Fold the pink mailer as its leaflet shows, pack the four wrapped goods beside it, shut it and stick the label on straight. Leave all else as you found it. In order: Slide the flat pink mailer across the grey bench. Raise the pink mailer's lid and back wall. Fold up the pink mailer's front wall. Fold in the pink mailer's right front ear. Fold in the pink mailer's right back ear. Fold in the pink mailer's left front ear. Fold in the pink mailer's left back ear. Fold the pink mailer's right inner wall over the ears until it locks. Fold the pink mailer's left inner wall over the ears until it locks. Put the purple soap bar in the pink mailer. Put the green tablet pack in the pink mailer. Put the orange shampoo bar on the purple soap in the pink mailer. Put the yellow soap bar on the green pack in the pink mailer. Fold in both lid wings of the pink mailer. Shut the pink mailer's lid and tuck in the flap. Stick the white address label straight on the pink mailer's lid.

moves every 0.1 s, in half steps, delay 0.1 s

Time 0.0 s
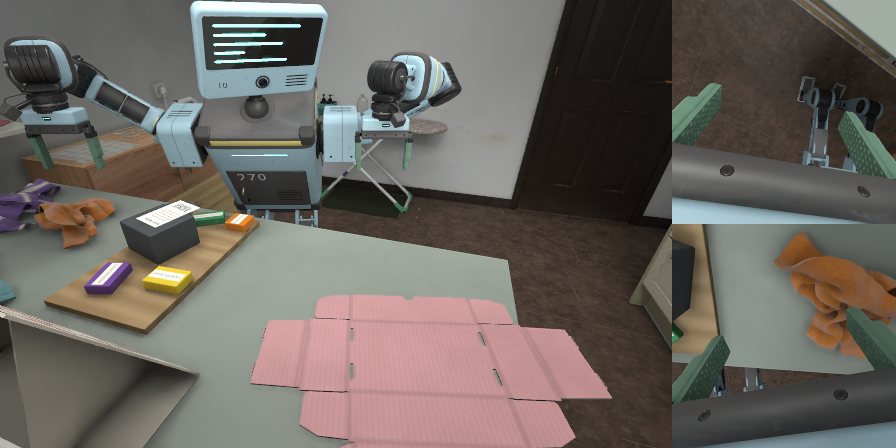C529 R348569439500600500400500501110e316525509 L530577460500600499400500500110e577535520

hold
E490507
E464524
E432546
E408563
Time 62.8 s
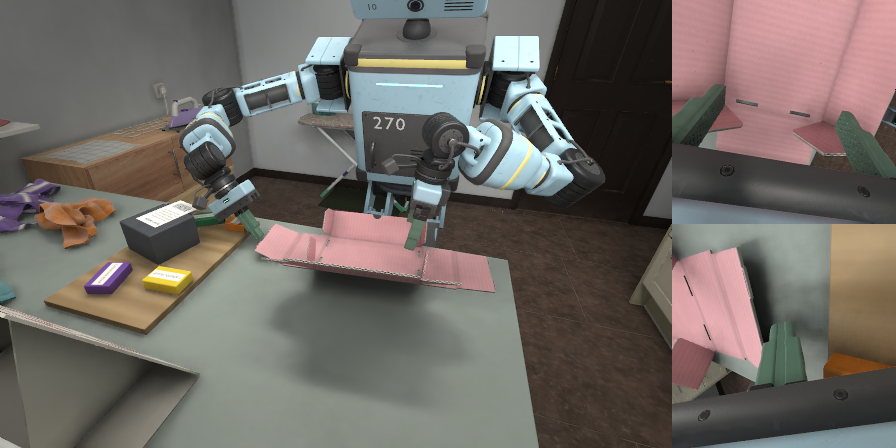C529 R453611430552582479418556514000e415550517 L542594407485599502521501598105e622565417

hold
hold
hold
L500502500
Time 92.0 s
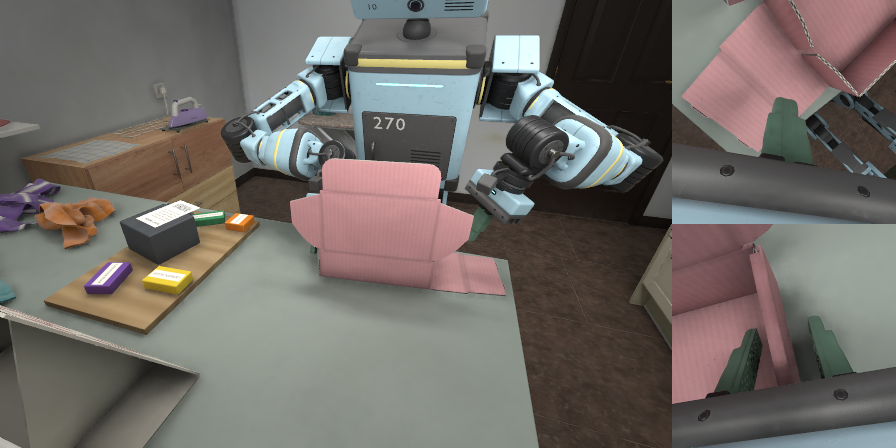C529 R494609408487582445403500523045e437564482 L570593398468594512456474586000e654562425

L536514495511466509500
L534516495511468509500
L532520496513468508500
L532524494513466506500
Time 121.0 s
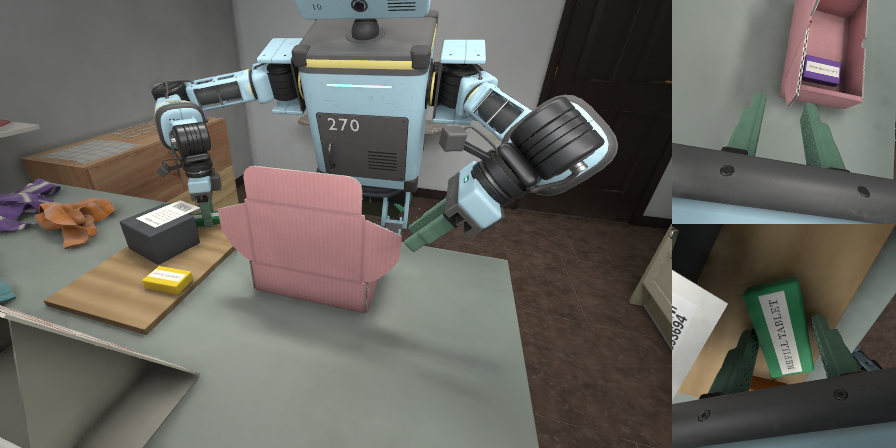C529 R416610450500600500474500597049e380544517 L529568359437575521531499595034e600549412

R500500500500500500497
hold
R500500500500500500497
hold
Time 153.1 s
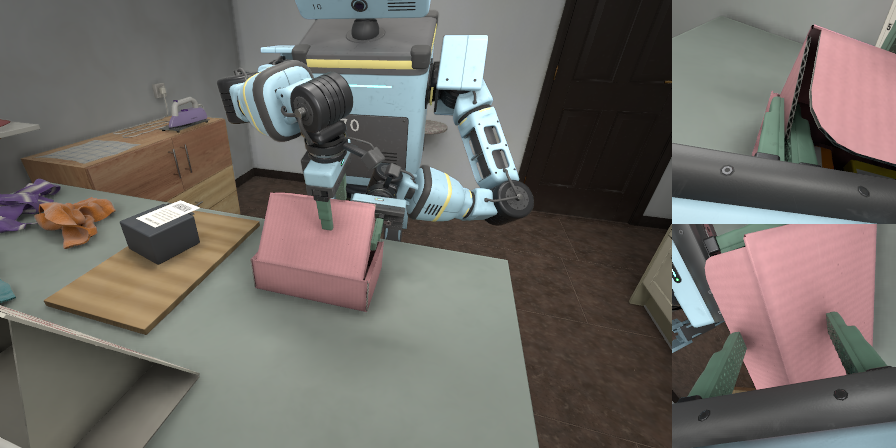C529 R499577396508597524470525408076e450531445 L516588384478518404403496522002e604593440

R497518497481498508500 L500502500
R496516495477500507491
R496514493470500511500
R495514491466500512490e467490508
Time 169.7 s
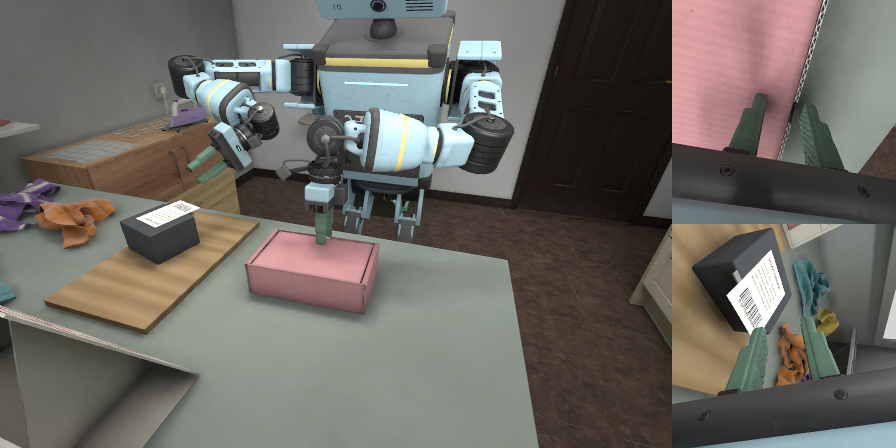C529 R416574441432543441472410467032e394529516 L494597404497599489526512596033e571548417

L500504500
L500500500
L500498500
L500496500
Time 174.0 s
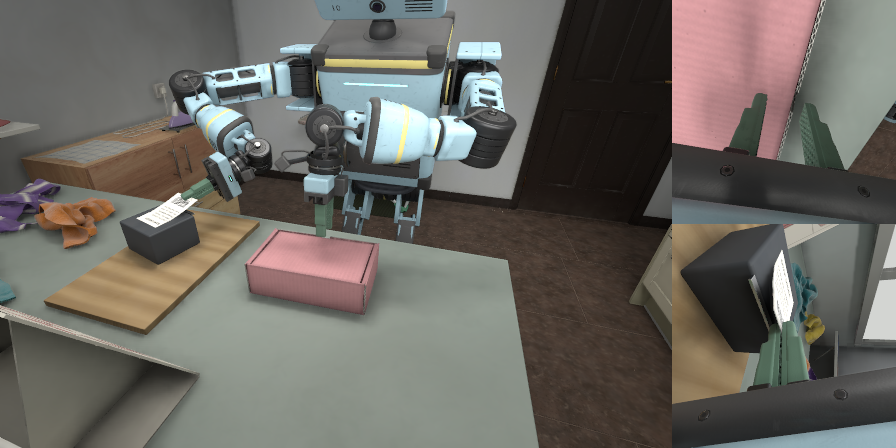C529 R409586435428533438482406471000e394535515 L496590403497600491527509596023e576545416

R498454494523500486500 L565478437512500517500
R496448493522500484500e495456516 L565488431513500521500
R496444493522500484500e501456508 L563490430513500521500
R496442493521500487500e502460506 L561490430513502521500
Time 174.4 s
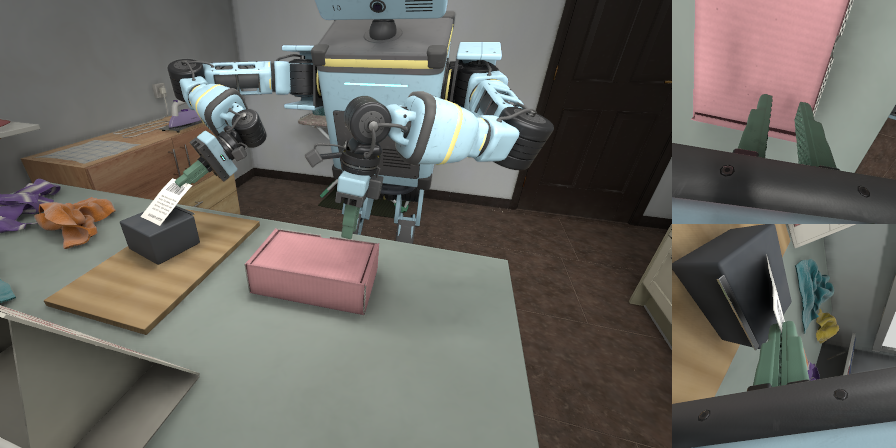C529 R408577434432548444473413458000e393529517 L508586392485599498526506596023e589546414

R496442493521500487500 L562486428512502521500
R499458496517500488500 L551492444510500516500
R499480498 L524496473
R498496501 L502498495501500502500
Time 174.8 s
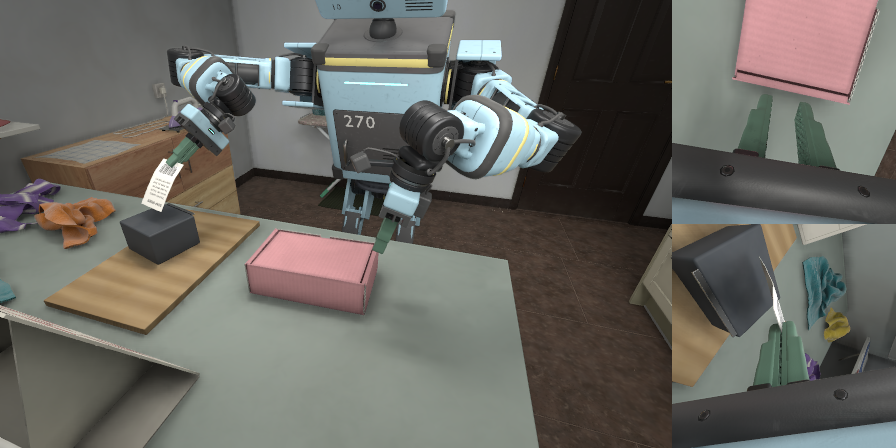C529 R408565432438562452465423446000e394522518 L521583378471596507526501597023e600547415

hold
hold
hold
hold
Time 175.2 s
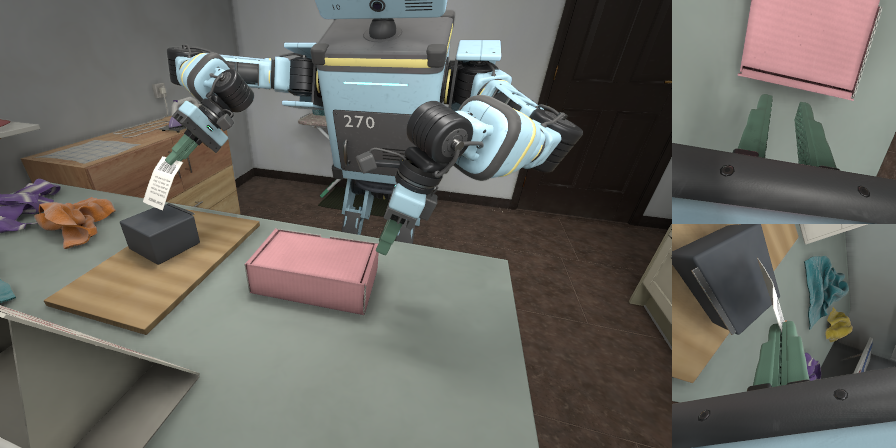C529 R407565432438562453465424446000e394521518 L521583377470595507526501597023e601547415

R497502499
hold
hold
hold
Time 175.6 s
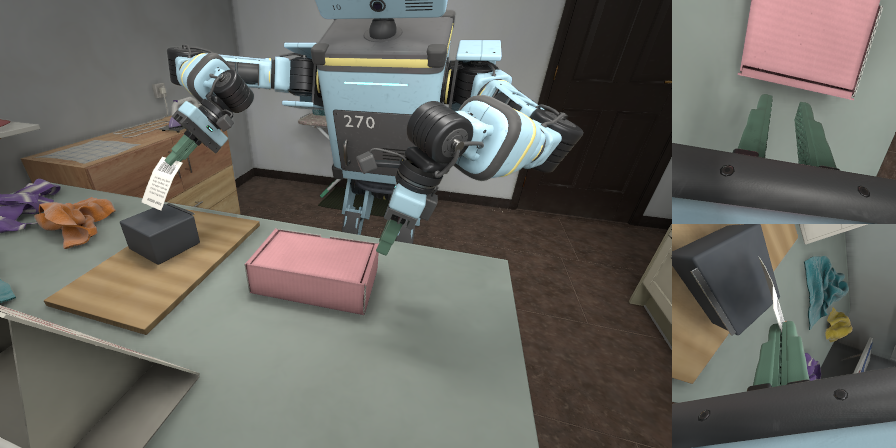C529 R407565432438562453465424446000e394522518 L521583377470595507526501597023e601547415

R538504481502496499500
R576506461502492499500
R594508453504490499500e531484413
R592508454504490499500
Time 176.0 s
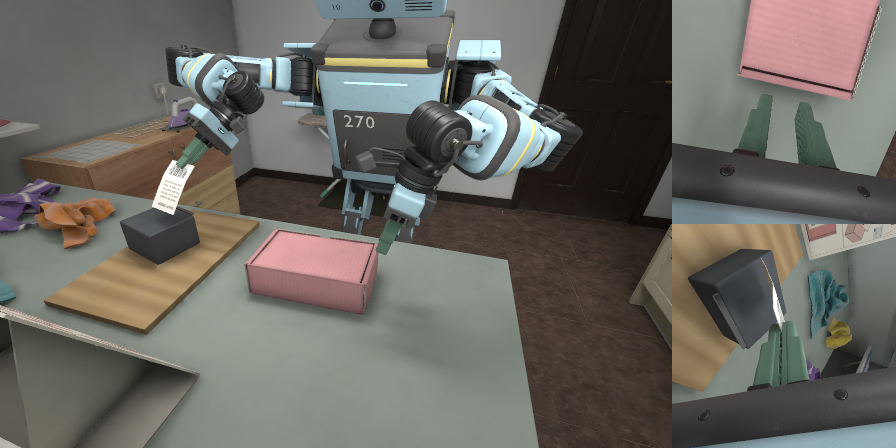C529 R417566427440563451466425444000e396521511 L521583377470595507526501597023e601547415

R589508457502490499500
R591508456502488499500
R588508455504488499500
R590508454504490499500e555492426
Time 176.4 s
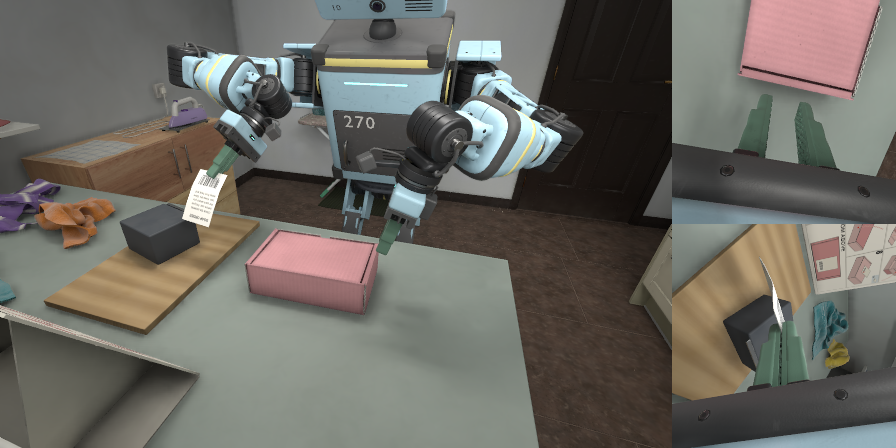C529 R437567417445565448471426440000e404519493 L521583377470595507526501597023e601547414

R591508456502490499500
R591508456502490499500
R591508456501488497500
R588508455501488497500
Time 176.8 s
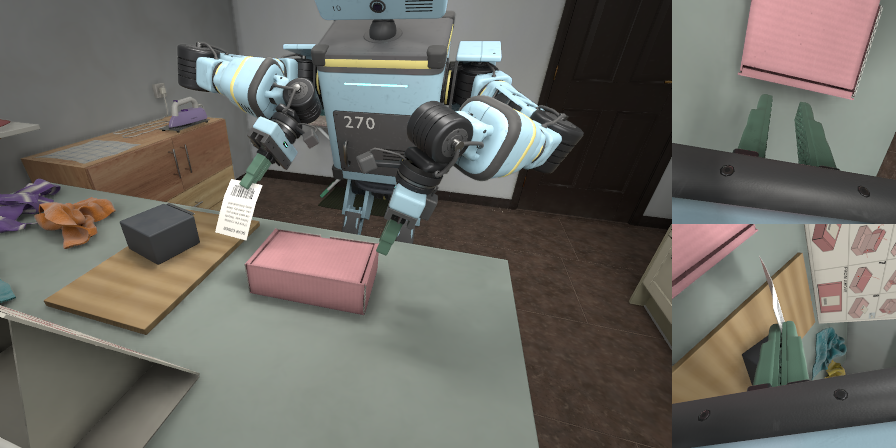C529 R459570406450566445475428436000e420520475 L521583377470595507526501597023e601547414

R588508455504490499500e570504446
R591508456504490499500e574502449
R591508456502488499500e574504456
R583508459501488497500e566506465
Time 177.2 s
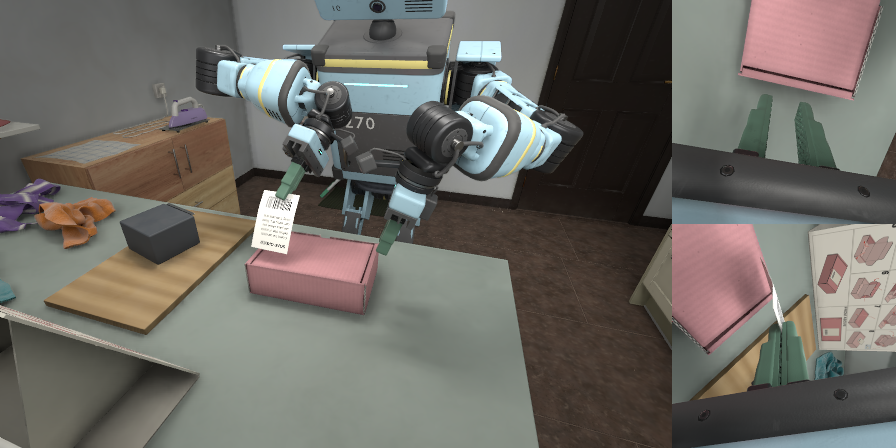C529 R476571398454568443479429432000e432520466 L521583377471595507526501597023e601547414

R553502475
hold
R500500500
hold
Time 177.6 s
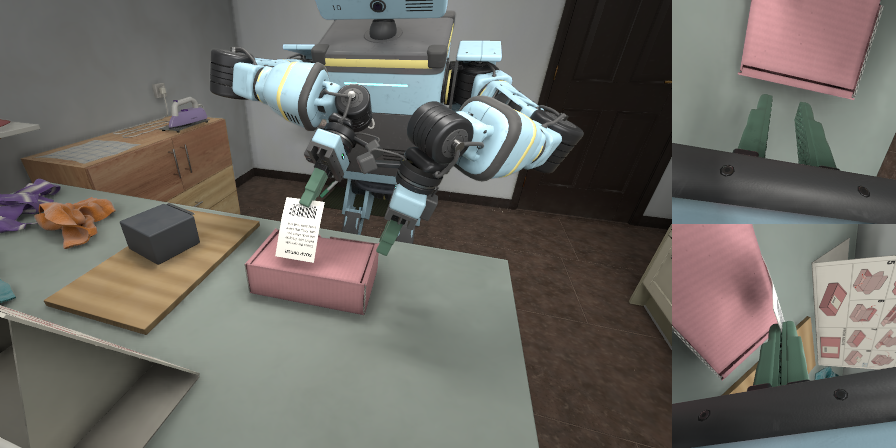C529 R485572394457569442481430431000e441521461 L521583377470595507526501597023e601547414

hold
hold
R498512501
R498524501
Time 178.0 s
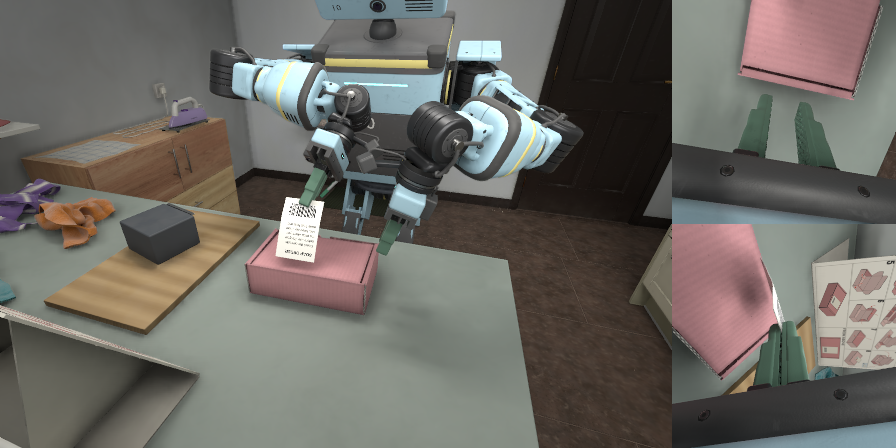C529 R485573394457569441481430431000e441522461 L521583377470595507526501597023e601547414

R500530500
R501528502 L494502500501500502500
R502530512 L460506501503500509500
R505532521498500501500 L423512503506500517500
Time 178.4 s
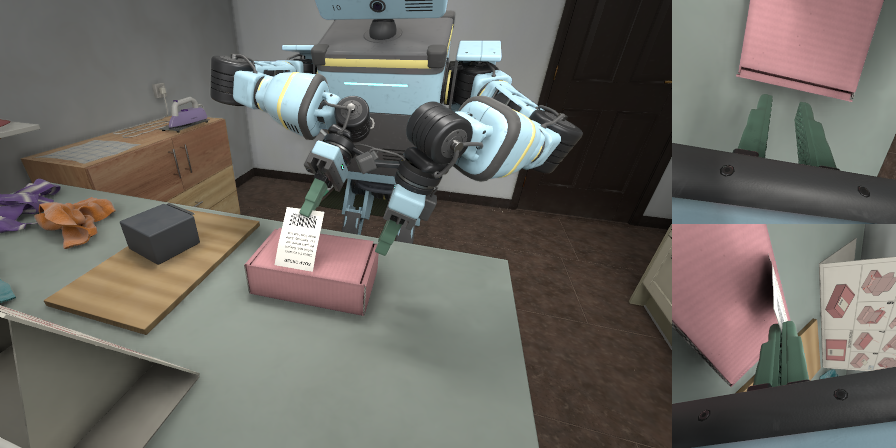C529 R485578394457569441481430431000e441524461 L520583377469595508526501597023e600547414

R506534523496500501500 L402514504505500521500
R505536521496500501500 L403514506505500521500e440514504
R505534520496500501500 L407514513504500518500e442510505
R506534517496500501500 L414516521502500512500e442510509
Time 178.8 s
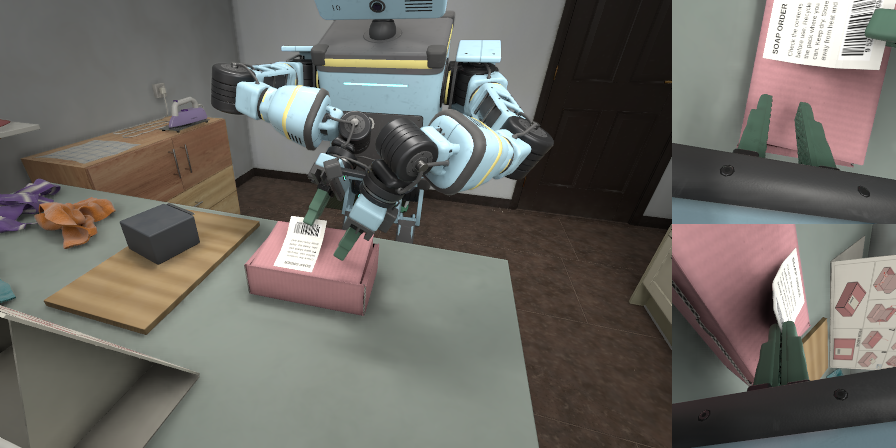C529 R486586399457567440481428433000e441529461 L500587378456589512526500597023e588550415

R505532515496500501500 L427520527500500506500e449510511
R504530511 L440524527e457510511
R503524508 L468536517
R501508502500500500500 L489536506
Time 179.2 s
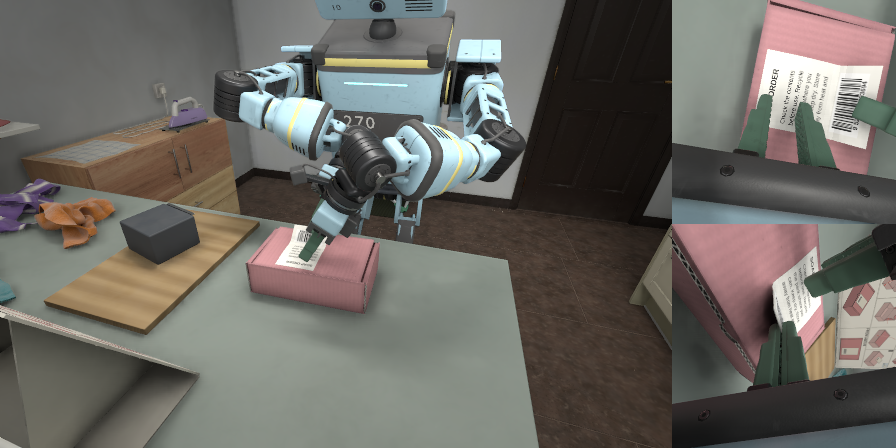C529 R487592402456565438482426435000e442533460 L485593384452587512526501596023e576553418

L500522500
L500516500
hold
hold
R499496496501498502517
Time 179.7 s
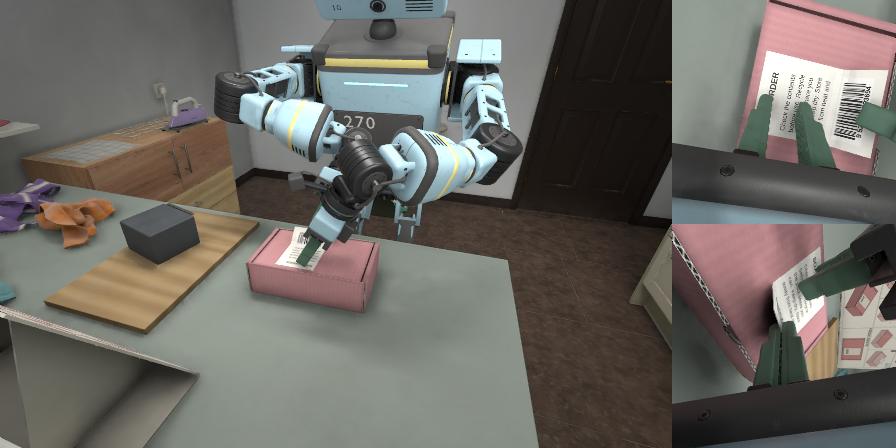C529 R487593402456565438481426435000e441533460 L485594383452587512526502596023e576554418

R498494494
R498492494
R499492498500500500500
R507488514
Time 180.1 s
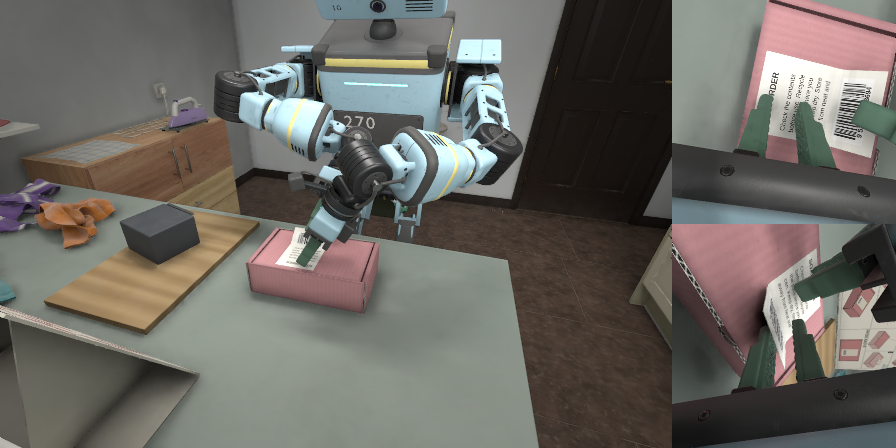C529 R487592401456565438483426435017e441533460 L485594383452587512526502596023e576554418

R514484533
R513484544e500486500
R504486547
R480482558
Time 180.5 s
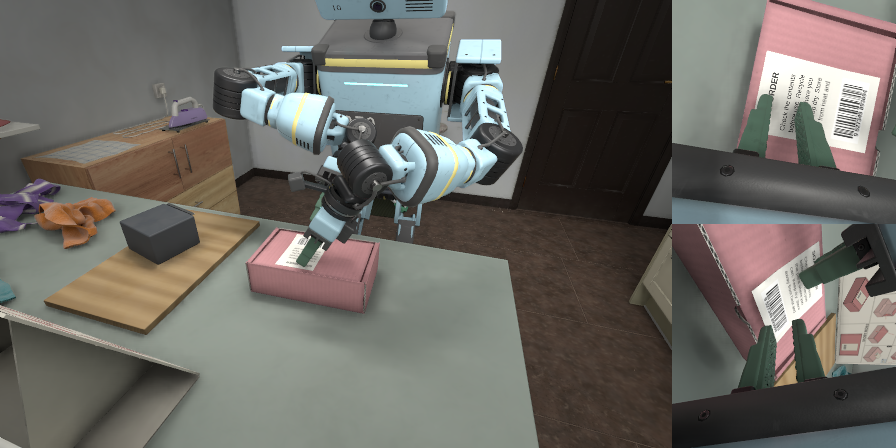C529 R489588409457565438482426435017e441531461 L485594383452587511526502596023e576554418

R456480568500500500540
R441478573500500500540e444464534
R441480569500502500539e450450534
R462486543
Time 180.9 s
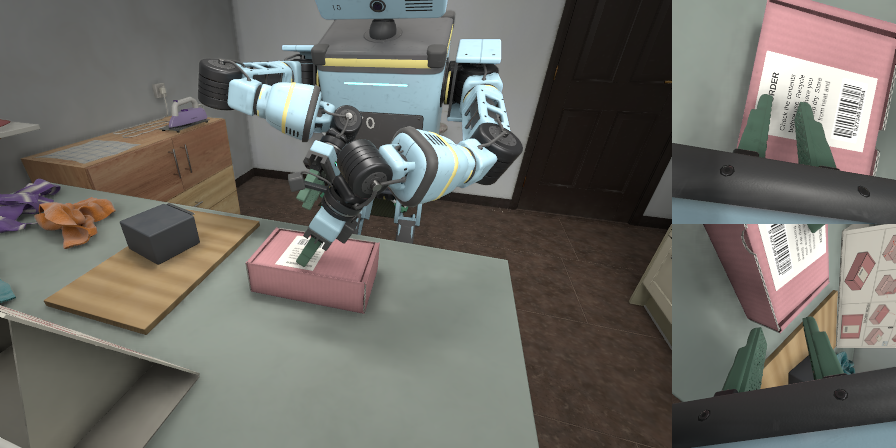C529 R480584423457565437483426435043e432527465 L485594383452587511526502597023e576554418

R486498515
hold
hold
hold
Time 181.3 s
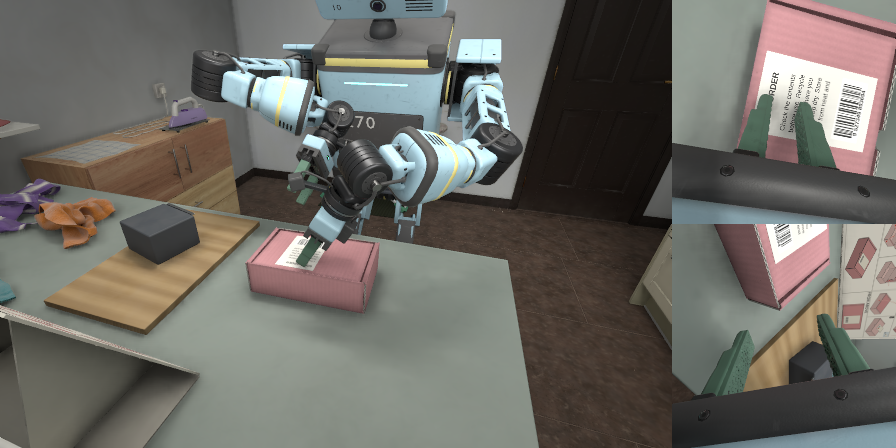C529 R477583427456565438482426435060e428523468 L485594383451587511526502597023e576554418

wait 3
R497500497
hold
hold
R499502498
hold
L501510502
L499498504
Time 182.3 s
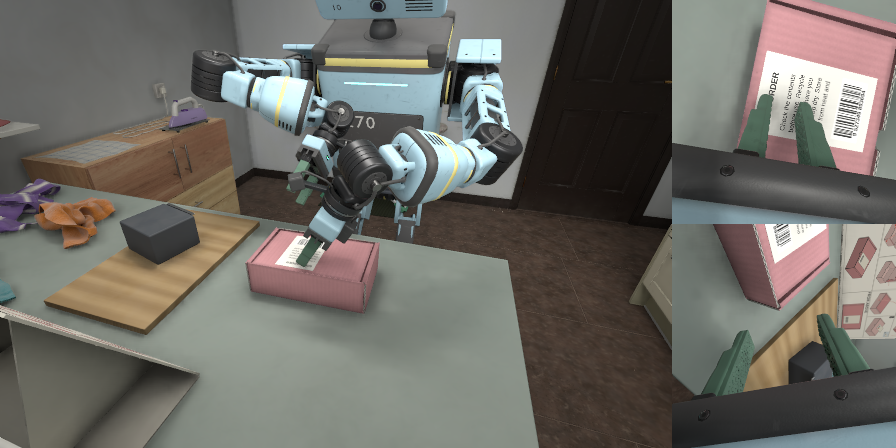C529 R477583427456565438482426435060e428523468 L485594383452587511526502597023e576554418

L494486508
L471484514
L449494518
L460516512
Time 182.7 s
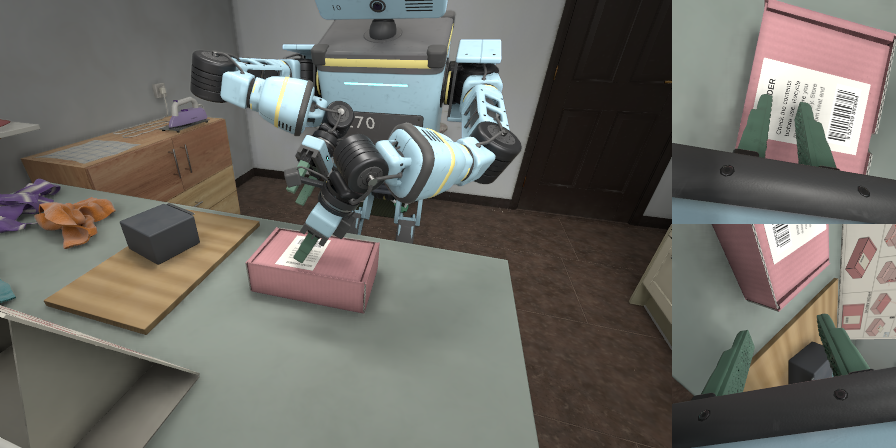C529 R477583427456565438482426435060e428523468 L483592385452587512526501596023e574553418

L482528504
L500522500
L503512501
L504500505
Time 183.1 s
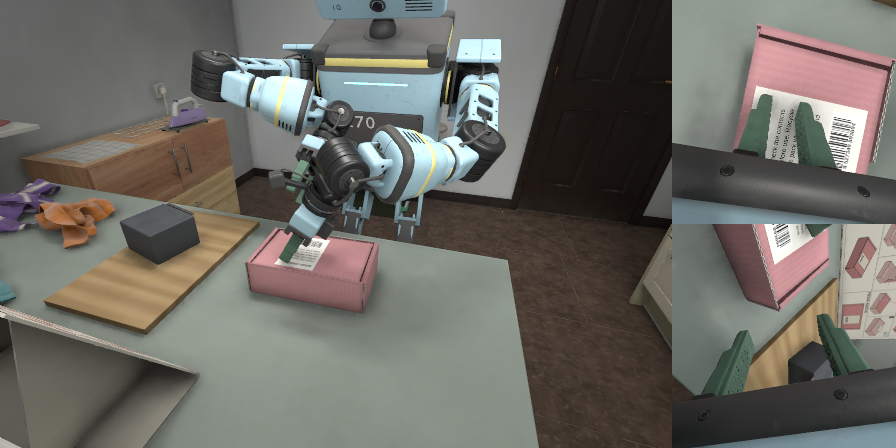C529 R477583427456565438482426435060e428523468 L477594387452587512526502596023e569554420

L507486514
L510484530502500499500
L514492546e537508491
L517502555
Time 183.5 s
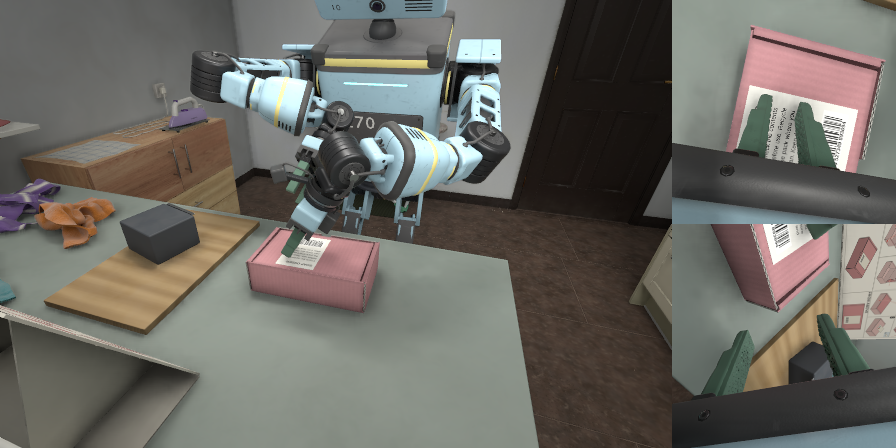C529 R477583427456565438482426435060e428523468 L478592390452587512526501597023e572554419

L516506554
L510518537
L504528518
L501520504
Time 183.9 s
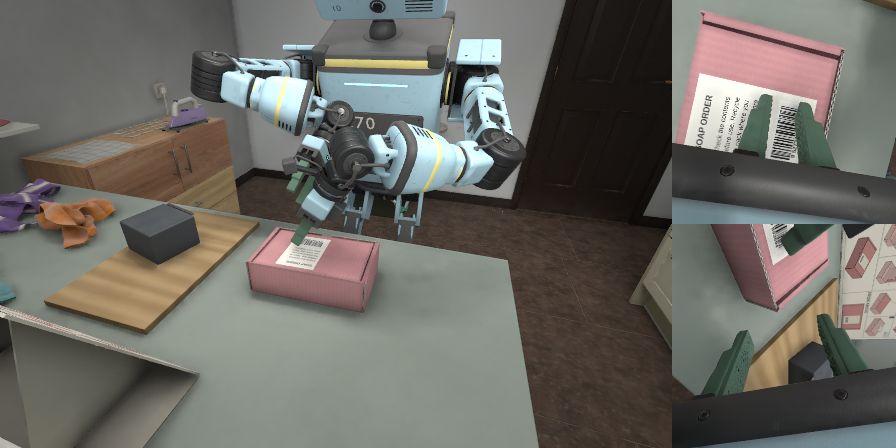C529 R477583427456565438482426435060e428523468 L481594400452587512526501597023e579557418

L501510502
L504498501
L512484498
L532484489
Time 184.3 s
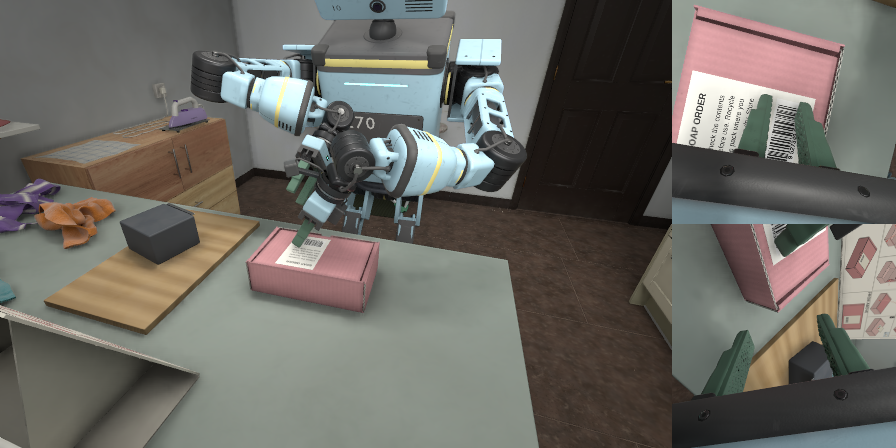C529 R477583427456565438482426435060e428523468 L481595401452587512526501597023e580558418

L552494484
L542518488
L517528494
L502522499
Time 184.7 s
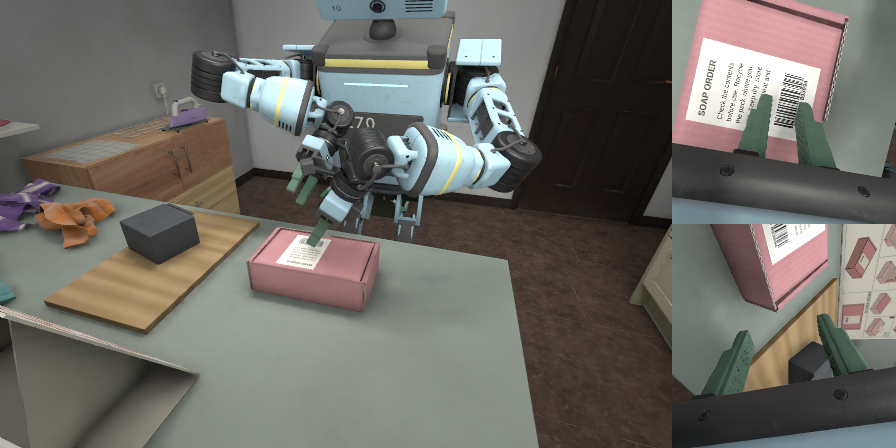C529 R477583427456565438482426435060e428523468 L489594398452587512526501597023e587559418

hold
hold
hold
L500510500
L500506500
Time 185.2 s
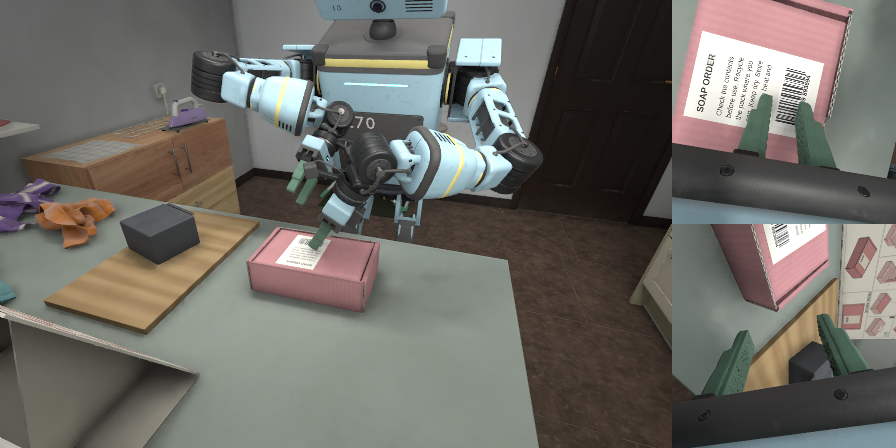C529 R477583427456565438482426435060e428523468 L490595398451587512526502596023e588559418

L500500500
L503492501501500497537
L513466500e510478492
L527440497e524468490
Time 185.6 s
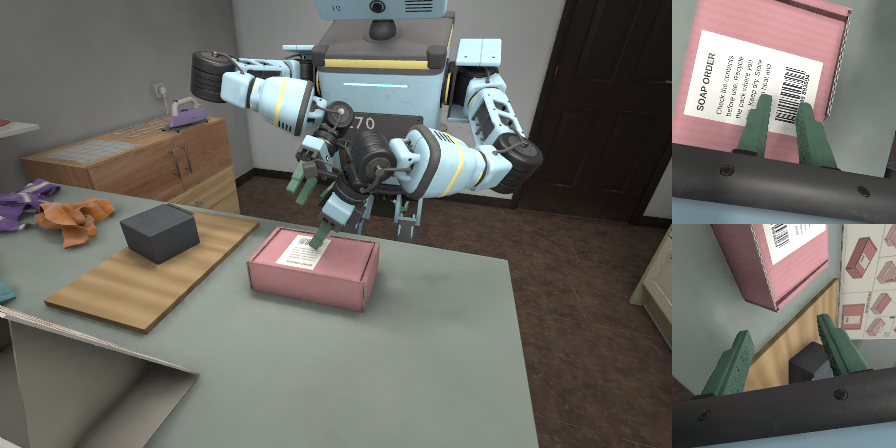C529 R477583427456565438482426435060e428523468 L490593398453587512526501596032e587559418

L551440493e545472491
L571456492e564484495
L583464488e574488500
L585462490e573486504
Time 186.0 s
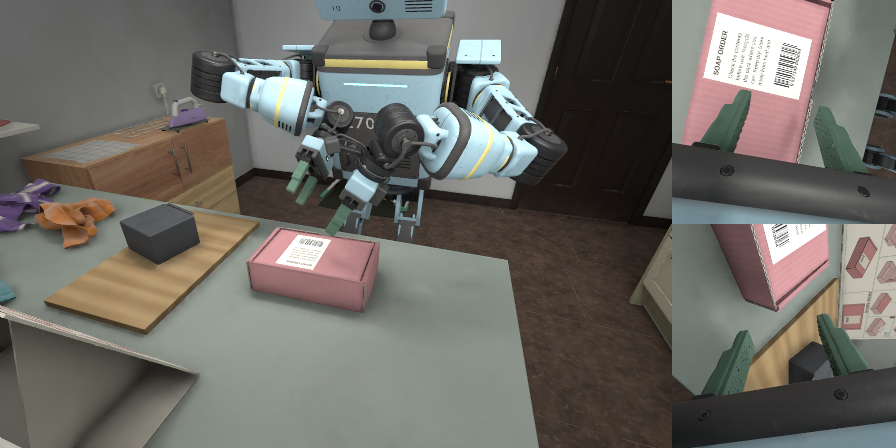C529 R477583427456565438482426435060e428523468 L505581396452587512526501597060e600553416

L583464490e570484508
L576468493
L549480494
hold
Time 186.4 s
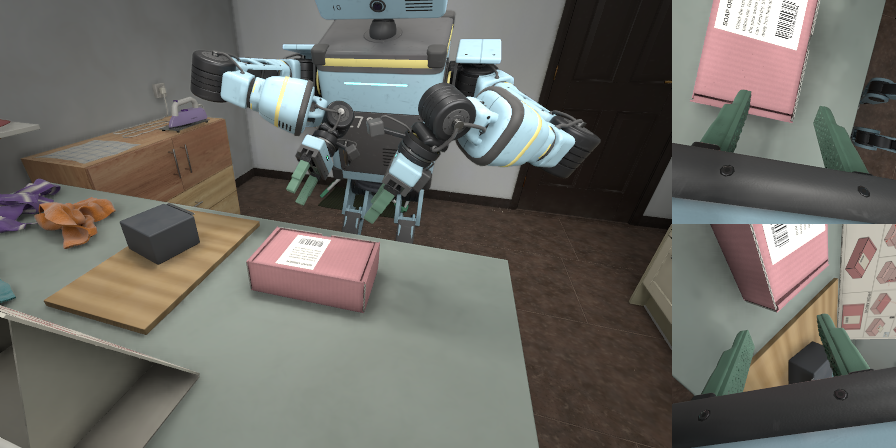C529 R477583427456565438482426435060e428523468 L519574395452587512526501597060e611551417

hold
hold
hold
hold
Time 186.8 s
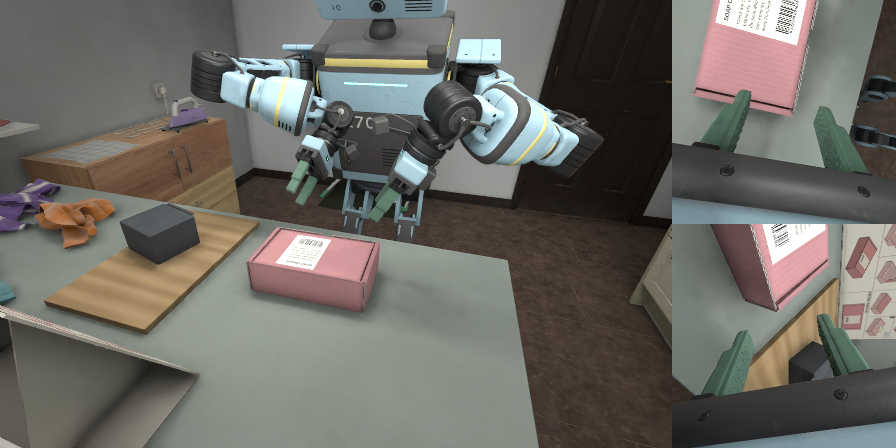C529 R477583427456565438482426435060e428523468 L520574395452587512526501597060e613550417

hold
hold
hold
hold
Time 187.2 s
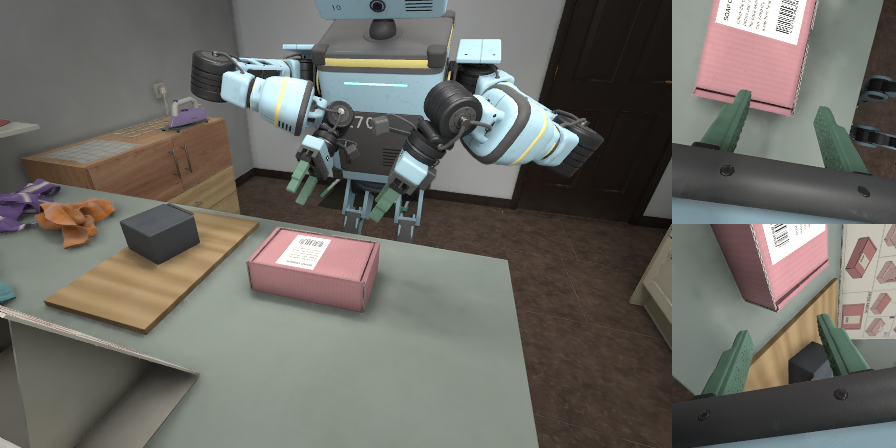C529 R477583427456565438482426435060e428523468 L520574395452587512526501597060e613550417

hold
hold
hold
hold
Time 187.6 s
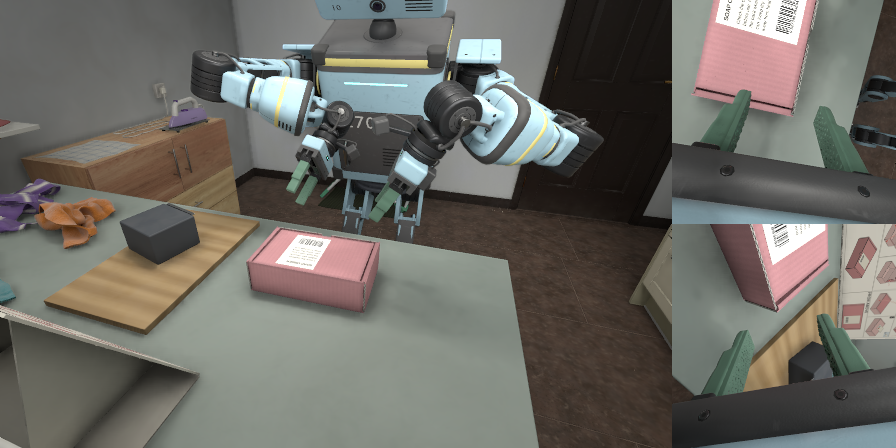C529 R477583427456565438482426435060e428523468 L520574395452587512526501597060e613550417

done
